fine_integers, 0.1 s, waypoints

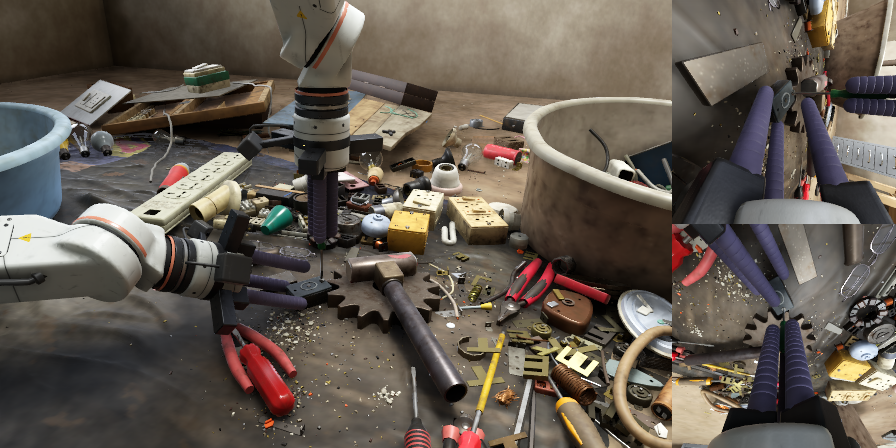R 731 -103 104, 0 0 -100, 33 94 0, 10. L 697 -77 32, 70 -56 -44, 35 -27 90, 40. Camera 186 -320 388, 85 31 -42, 35 -94 2
73085,-10281,10375,5229,30942,-46,977,69675,-7666,3216,18662,9085,5600,4006

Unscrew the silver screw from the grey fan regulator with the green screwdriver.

73072,-10358,10254,1629,31383,-73,139,69686,-7684,2731,18718,9230,5556,2827
